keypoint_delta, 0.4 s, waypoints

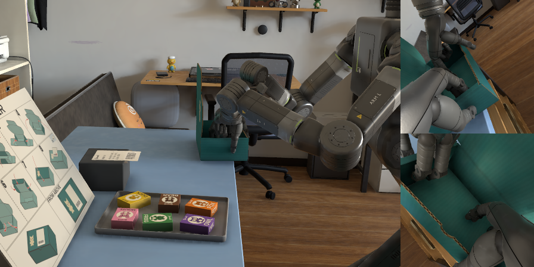R 113 452 1542, 15 99 5, -94 15 -29, 91, tips 15 -5 125, 24 98 126, 7 104 127, -10 40 66, -21 40 59. L 106 439 1390, -1 99 11, 2 11 -99, 4, tips 17 -39 122, 23 -58 125, 6 -58 123, -11 -43 56, -22 -42 51. Base. Camera 1341, 1 27 96, 100 -3 0

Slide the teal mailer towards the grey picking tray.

R487500500498500496505499502t500501499i500499500m499496499r500500500l500500500 L484499500501499504502500495t501479490i497513495m500509496r500500500l501500500 B500500500
